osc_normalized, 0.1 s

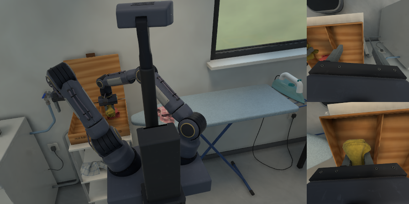R 465 199 970, 0 0 -100, -1 100 0, 28. L 434 440 1063, 0 0 -100, 17 99 0, 85. Base. Camera -713 85 1745, 84 -12 -53, -18 -98 -7

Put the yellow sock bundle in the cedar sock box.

[0.000, 0.002, -0.057, 0.000, 0.000, 0.000, 0.51, -0.003, 0.001, 0.000, 0.000, 0.000, 0.000, -0.54, 0.000, 0.000, 0.000]
